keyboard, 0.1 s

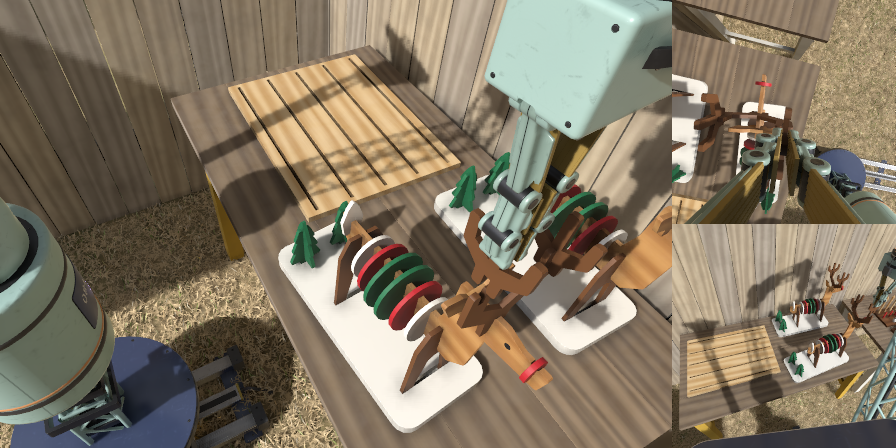R 166 353 285, -4 100 -3, -84 -4 -54, 7. Base. Camera 875, 1 76 65, 100 -1 0

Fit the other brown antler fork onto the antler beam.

> d1 f3 x7
